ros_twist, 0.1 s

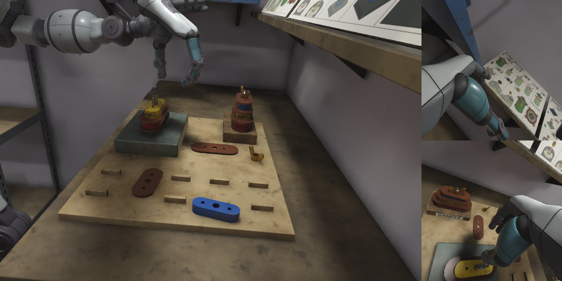R 546 152 191, -4 1 -100, 91 -41 -4, 55, tips 21 20 153, 30 95 155, 6 95 155. L 534 388 321, 73 -68 8, -62 -71 -34, 119, tips 21 13 152, 30 -130 154, 6 -130 154. Camera 651 -528 350, -1 90 -43, 100 5 7

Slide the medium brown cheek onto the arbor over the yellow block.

right_twist: {linear: {x: 0.105, y: -0.039, z: -0.002}, angular: {x: 0.01, y: -0.03, z: -0.71}}
right_gripper: {position: 0.055}
right_thumb: {thumb_x: 0.000, thumb_y: 0.000, thumb_z: 0.000}
right_index: {index_x: 0.000, index_y: 0.000, index_z: 0.000}
right_middle: {middle_x: 0.000, middle_y: 0.000, middle_z: 0.000}
left_twist: {linear: {x: 0.000, y: 0.000, z: 0.000}, angular: {x: 0.00, y: 0.00, z: 0.00}}
left_gripper: {position: 0.119}
left_thumb: {thumb_x: 0.000, thumb_y: 0.000, thumb_z: 0.000}
left_index: {index_x: 0.000, index_y: 0.000, index_z: 0.000}
left_middle: {middle_x: 0.000, middle_y: 0.000, middle_z: 0.000}
